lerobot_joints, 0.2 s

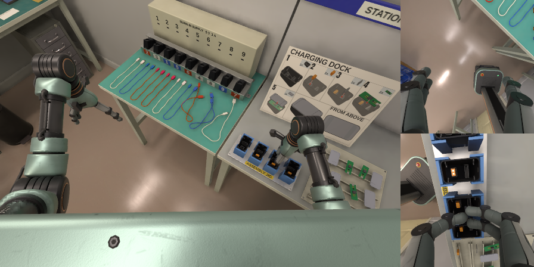R joints -1 16 94 16 -93 37, 413 -327 896, 0 0 -100, 81 -58 0, 0, tips 0 -9 130, 12 6 131, -12 7 130. L joints 21 22 93 22 -114 91, 506 360 1050, 0 0 -100, 0 -100 0, 126, tips 0 75 145, 12 -74 147, -12 -74 147. Torso joints 902. Base. Camera 118 -1 1645, 47 -1 -88, -1 -100 0
{"right_j1.pos": -1.1, "right_j2.pos": 15.8, "right_j3.pos": 94.4, "right_j4.pos": 15.6, "right_j5.pos": -92.9, "right_j6.pos": 36.8, "right_grip.pos": 0, "right_thumb_x.pos": 0.0, "right_thumb_y.pos": -9.3, "right_thumb_z.pos": 129.9, "right_index_x.pos": 11.5, "right_index_y.pos": 5.7, "right_index_z.pos": 131.1, "right_middle_x.pos": -11.5, "right_middle_y.pos": 6.6, "right_middle_z.pos": 130.2, "left_j1.pos": 20.7, "left_j2.pos": 21.6, "left_j3.pos": 93.3, "left_j4.pos": 22.1, "left_j5.pos": -113.7, "left_j6.pos": 91.3, "left_grip.pos": 100, "left_thumb_x.pos": 0.0, "left_thumb_y.pos": 75.1, "left_thumb_z.pos": 145.4, "left_index_x.pos": 11.5, "left_index_y.pos": -74.1, "left_index_z.pos": 146.5, "left_middle_x.pos": -11.5, "left_middle_y.pos": -74.1, "left_middle_z.pos": 146.5, "t1.pos": 902.4, "forward.pos": 0.0, "left.pos": 0.0, "turn_left.pos": 0.0}

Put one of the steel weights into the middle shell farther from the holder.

{"right_j1.pos": 3.5, "right_j2.pos": 7.5, "right_j3.pos": 90.8, "right_j4.pos": 7.3, "right_j5.pos": -94.1, "right_j6.pos": 34.8, "right_grip.pos": 0, "right_thumb_x.pos": 0.0, "right_thumb_y.pos": -6.8, "right_thumb_z.pos": 128.5, "right_index_x.pos": 11.5, "right_index_y.pos": 2.2, "right_index_z.pos": 129.3, "right_middle_x.pos": -11.5, "right_middle_y.pos": 5.9, "right_middle_z.pos": 129.9, "left_j1.pos": 20.7, "left_j2.pos": 21.6, "left_j3.pos": 93.3, "left_j4.pos": 22.2, "left_j5.pos": -113.7, "left_j6.pos": 91.3, "left_grip.pos": 100, "left_thumb_x.pos": 0.0, "left_thumb_y.pos": 75.2, "left_thumb_z.pos": 145.4, "left_index_x.pos": 11.5, "left_index_y.pos": -74.1, "left_index_z.pos": 146.5, "left_middle_x.pos": -11.5, "left_middle_y.pos": -74.1, "left_middle_z.pos": 146.5, "t1.pos": 902.4, "forward.pos": -0.1, "left.pos": -0.1, "turn_left.pos": 0.0}
